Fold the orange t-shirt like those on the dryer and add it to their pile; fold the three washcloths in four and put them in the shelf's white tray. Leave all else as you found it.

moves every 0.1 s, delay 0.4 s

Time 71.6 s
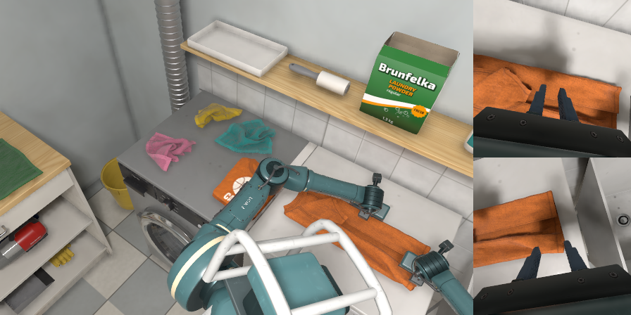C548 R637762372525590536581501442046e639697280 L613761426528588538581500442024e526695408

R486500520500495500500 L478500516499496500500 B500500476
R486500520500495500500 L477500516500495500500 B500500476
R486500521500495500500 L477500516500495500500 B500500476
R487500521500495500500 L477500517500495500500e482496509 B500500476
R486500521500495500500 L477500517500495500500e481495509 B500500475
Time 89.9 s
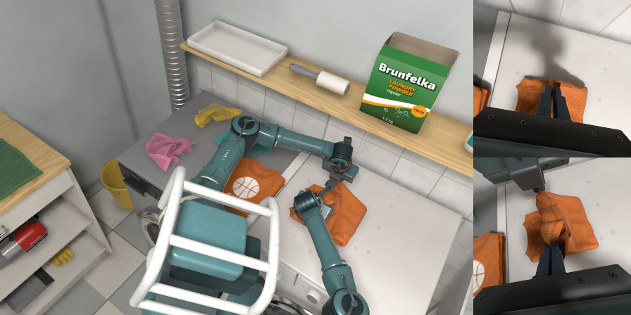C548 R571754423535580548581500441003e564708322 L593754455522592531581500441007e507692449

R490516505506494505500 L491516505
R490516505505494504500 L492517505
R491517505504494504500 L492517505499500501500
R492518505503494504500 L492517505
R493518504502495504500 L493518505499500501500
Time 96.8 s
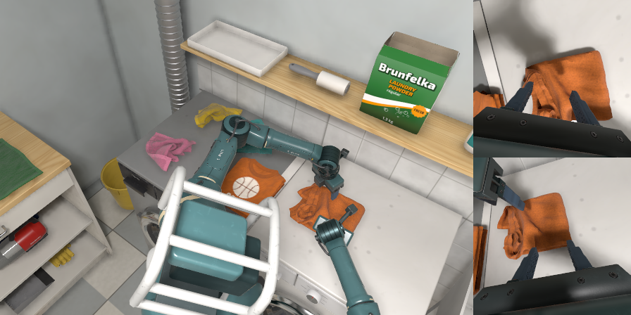C548 R583761406530580553584504446057e577714303 L582762449517597518552507415072e500695451

R511500492499502499500 L499504493499515505500
R511500492 L499504493499516505500
R511500492499501500500 L499505493499515505500
R511500492 L498506493499515505500
R511500492499501500500 L497510493498516504500
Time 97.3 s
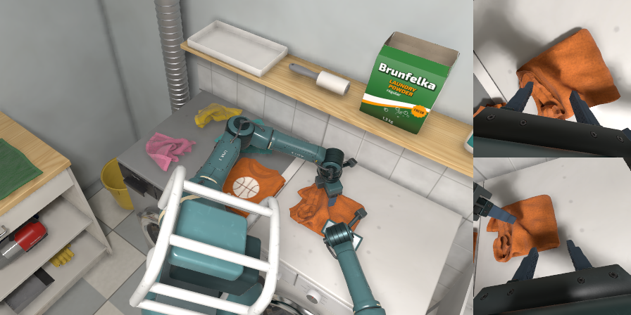C548 R589761402533581549582501443057e578713300 L582764444511599512522509403072e504695450

R511500492 L496514492498516503500
R511500492 L496518491498516502500
R511500492 L497520491498516502500
R510500493499500500500 L498518493497515503500
R509500494 L497515495497515503500
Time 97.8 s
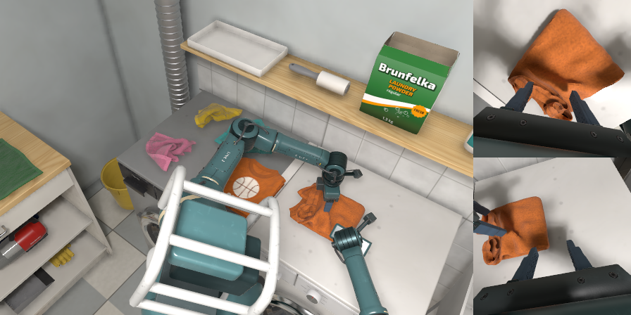C548 R595761398534581548581500442057e580712296 L581767440505600508494508401072e507696449

R507500495 L494510500498513502500
R504500496 L490506505499510501500
R502499498500500501500 L484502511499506501500
L478501516e481496508
R501500500 L475500519
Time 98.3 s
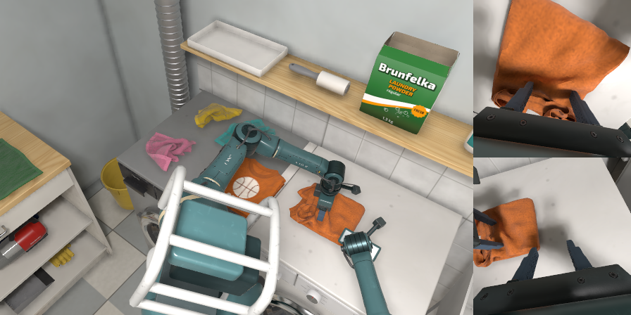C548 R601761393534582547581499442057e582712293 L580776436501600502464502407072e508700448

L475500518
L475500519
R500500501 L475500519
R500500502 L476500517500499500500
R499500503 L478498516501498500500
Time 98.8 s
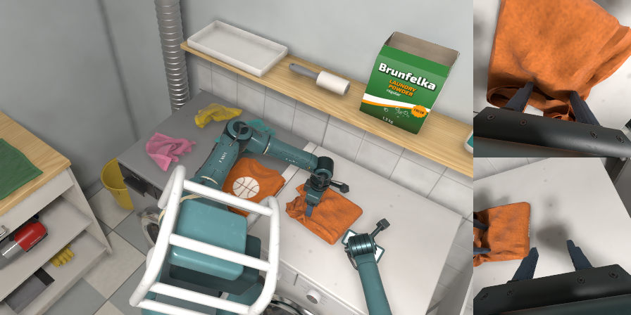C548 R603760392533582547581500441057e582712292 L570779442500600500453500412072e500700451

R498501503499500500500 L488489513502493498500
R497501504 L498480509503488497500
R496501505 L504476508503486497500
R496502505499500501500 L506477507503486497500
R497502504 L507482506502484497500
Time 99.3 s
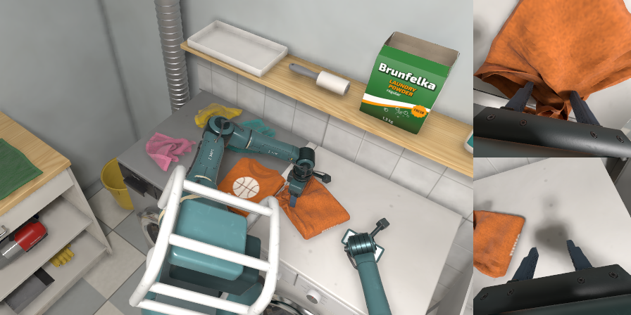C548 R602761393533582547581500442057e582712292 L557778452500600501454501411072e486699455

R497501504 L508488505502484497500
R497502503 L510492503501484497500
R497502503 L513493501501484497500
R498501504 L515493499501484497500
R498501504 L517493497501484497500
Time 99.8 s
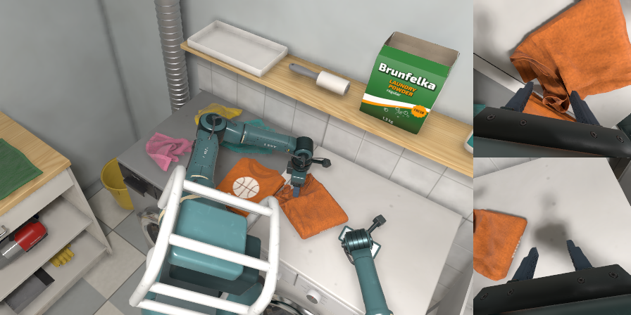C548 R601761395533583545581500441057e580712295 L558767456505600506478507403072e482697455

R497501503499500500500e499499502 L519494497501484496500e516495498
R497502503e499498505 L522495496501484496500
R497501504 L523496494501484497500
R497501504500500501500 L525497494501484497500
R497501504 L525498494501485496500
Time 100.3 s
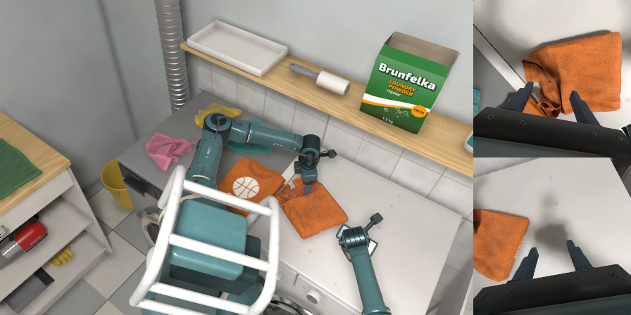C548 R599762397533583545581500441057e580712298 L565763457508599510509510401072e487696455

R497501503 L523498493501487497500
R498501503 L518499494501490498500
R499501502 L512500497500494498500
R499500501 L506500499500497499500
hold
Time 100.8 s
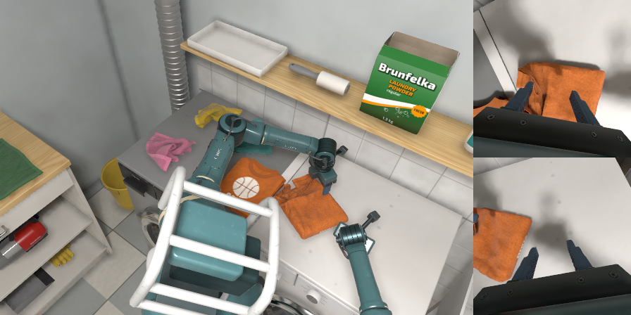C548 R598763399532584544581500441057e579712300 L578761454511598515539510408072e498695452

hold
hold
R501500499500501500500 L499500500500503500533
R502500498500502501500 L498500499500505501500
R504499496499503502500 L497500498500509502500
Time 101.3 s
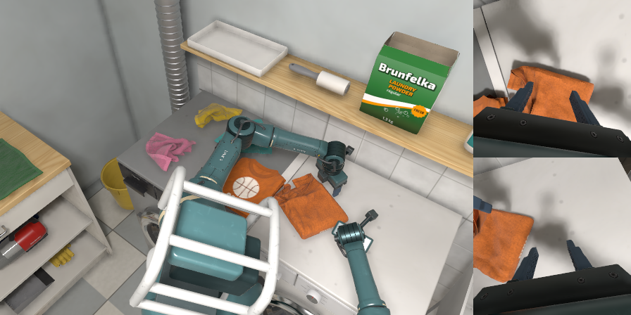C548 R597763400532584544581500442057e578712301 L584761452512598517549509413072e504695450

R505498495499504503500 L496501498500512502500
R505498494500505504500 L495501498499514503500
R505498494500505504500 L494501497499516503500
R505499494500505503500 L495501497500516503500
R506499494500505503500 L495501497500516503500
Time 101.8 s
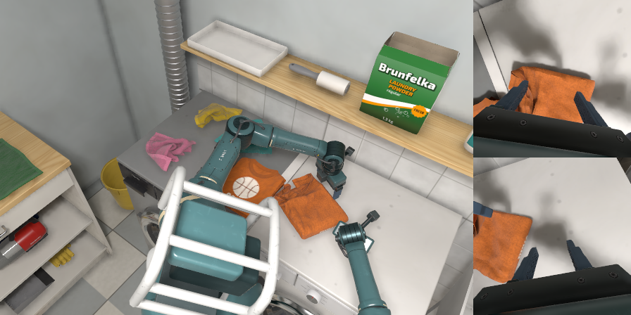C548 R598763399532585543579501439057e578712301 L583761451512598516542510410095e503695450

R506498493500505504500 L495501497499516503500
R506498493500505504500 L495502497499516503500
R506498494500505504500 L495502497499516503500
R506499494499505504500 L495502497500516503500
R505499494499505503500 L495502498500516503500
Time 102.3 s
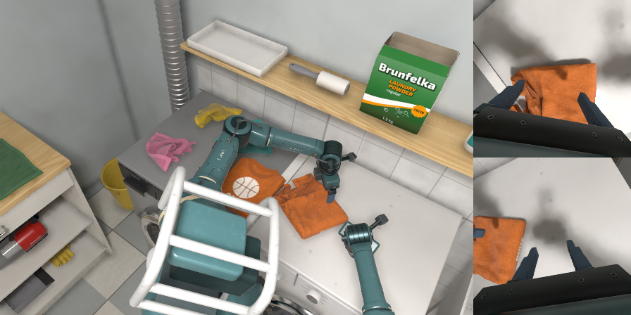C548 R601762396530587540573506432057e579711299 L580761450510599512513511402105e501695451

R505499494500505503500 L495502498499516503500e500497500
R506499493500506504500 L496502497499515503500
R506499493500506504500 L496502497500515503500
R505499494500505504500 L495503497500516503500
R505498494500506503500 L495503497499516503500
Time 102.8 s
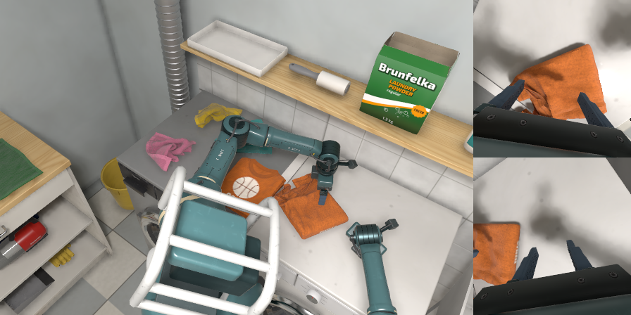C548 R604761392527589536566510425057e580711298 L578762449508599509482510402105e500696451

R506498493500507503500 L495504496499516502500
R506498492501508503500 L494505495499516502500
R506499492501508504500 L494505495499516501500
R506499493501508504500 L494506495499516501500
R506499493501508503500 L494506496499516501500
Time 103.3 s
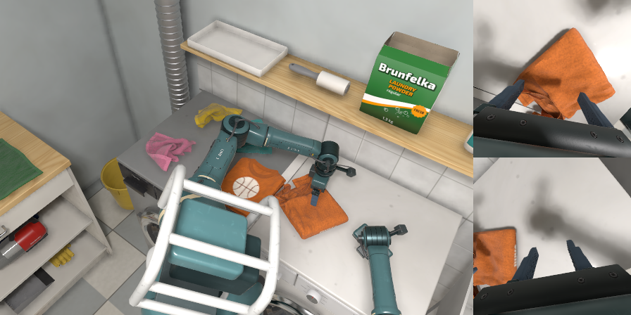C548 R607761389525591534556515419057e580710296 L575763447504600505454507412105e500695452

R506499492501508503500 L495507496499516502500
R506499492501508504500 L496507496499516502500
R505499494501507504500 L496508496499516502500
R505499495501507503500 L497509498499515501500
R505500495501508503500 L499511499499514501500
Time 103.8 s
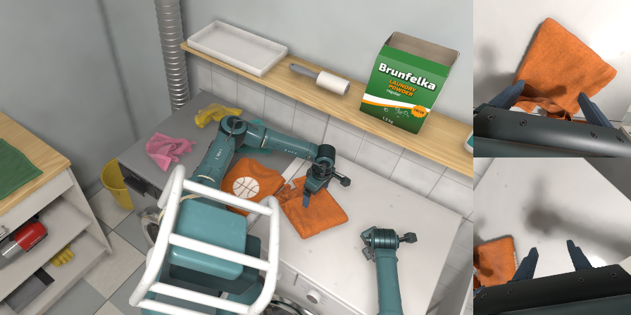C548 R610760385524592532542519412057e581710294 L572766444503600503429504430105e498696452

R504500496501508503500 L500517499499508501500
R504500498502507503500 L500523499
R503500499502505502500 L499520501500500500500
R501500499501504501500 L500514501
L500507500
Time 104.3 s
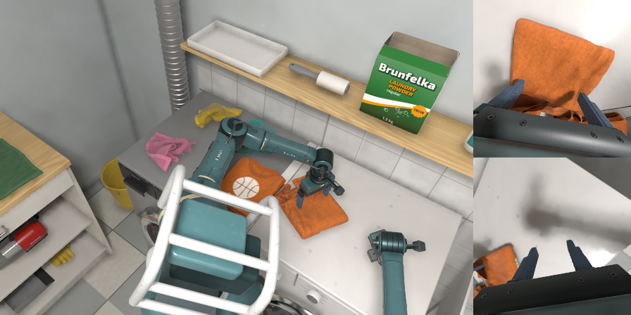C548 R613759381522593530528524407057e582710292 L570771443500600500411500453105e498698452

hold
hold
hold
L500501500
hold
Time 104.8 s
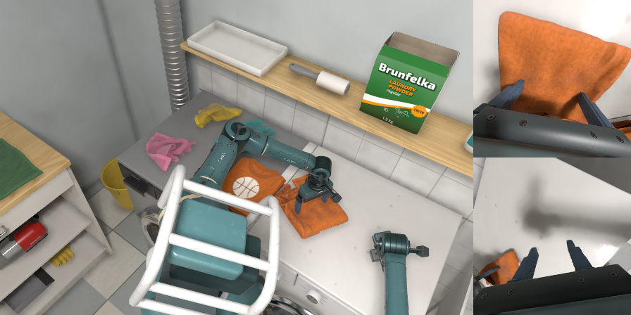C548 R614759380522593530518527405057e582711292 L570780443500600500410500456105e500701451

L500502500
L500502500
L500502500
L500502500
L500502500
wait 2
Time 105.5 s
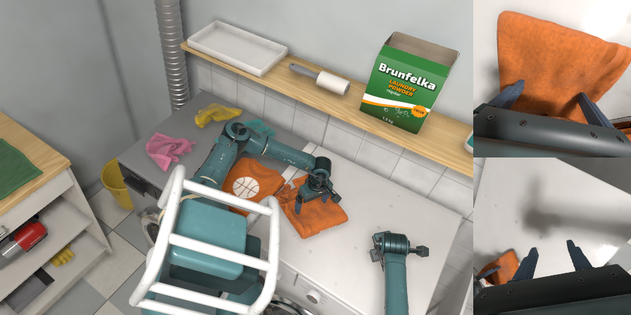C548 R614759380522593530518526405057e582711292 L570781443500600500411500455105e500702451

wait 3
L501501498500499500500
L503502495500498500500
L506502491500497500500
L508501488500495500500
L508501485500494500500
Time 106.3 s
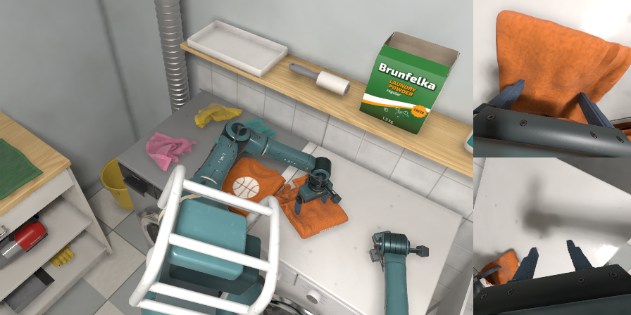C548 R614759380522593530518526405057e582711292 L570781443500600500410500455105e500702451

L507502484500494500500
L504502487500492500500
L502501490500490500500
L501501492500488500500
L501502493500488500500
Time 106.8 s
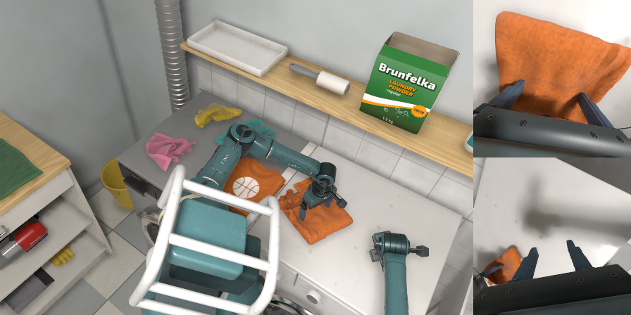C548 R614759380522593530518526405057e582711292 L573781438500600500414500449105e504702450

L500502494500488500500
L500501494499488500500
L499502494499488500500
L499502493500488500500
L499501493500488500500
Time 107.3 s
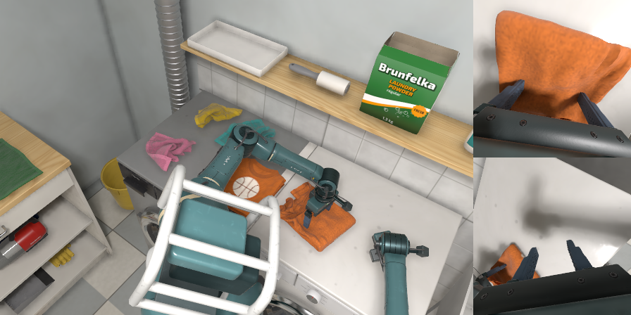C548 R614759380522593530518526405057e582711292 L575782432500600501427501432105e506703449

L499501493500488500500
L499502494500488500500
L498502493500488501500
L498502493500489501500
L498501494500490500500
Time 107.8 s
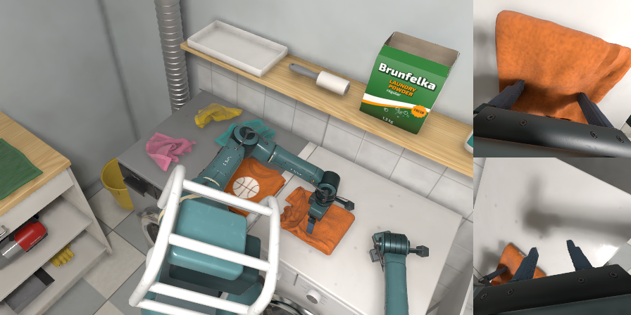C548 R614759380522593530518526405057e582711292 L575782429501600500441501419105e506703449

L498501496500492500500
L499502497499495500500
hold
L499502500500499500500
L499502500
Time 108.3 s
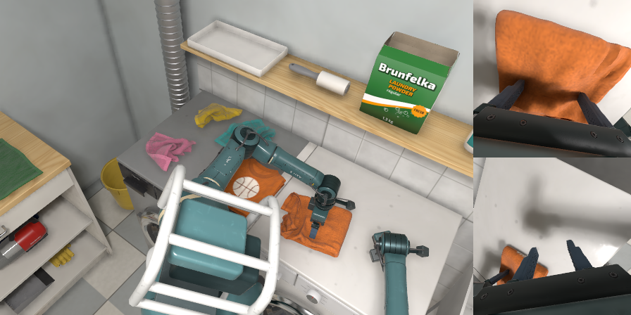C548 R614759380522593530518526405057e582711292 L574782425500600501461501408105e507704448

hold
hold
hold
hold
hold
